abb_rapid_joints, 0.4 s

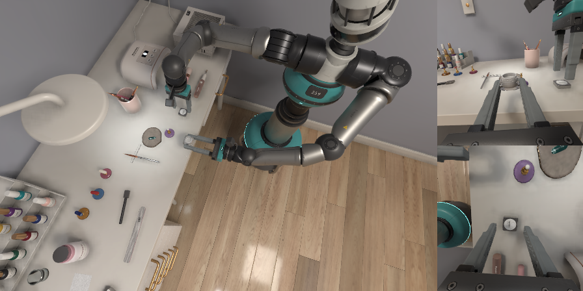R joints -44 69 61 113 -99 108 4, 231 -470 46, 1 0 -100, 0 -100 0, 52. L joints 71 -16 -111 57 -121 -23 21, 364 -390 53, 5 -100 -1, -100 -5 0, 33. Torso joints 68. Camera 625 -229 785, -36 -6 -93, -30 95 5
T_ROB_R: MoveAbsJ [-44.1,68.5,61.0,112.7,-99.0,108.4,4.1], vmax, fine, tool0;
T_ROB_R: g_MoveTo 52.3;
T_ROB_L: MoveAbsJ [71.1,-15.8,-110.6,57.5,-121.3,-23.2,21.2], vmax, fine, tool0;
T_ROB_L: g_MoveTo 33.2;
Set_torso [67.7];

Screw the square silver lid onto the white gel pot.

T_ROB_R: MoveAbsJ [-44.3,68.1,59.9,112.8,-99.7,107.3,3.9], vmax, fine, tool0;
T_ROB_L: g_MoveTo 0.2;
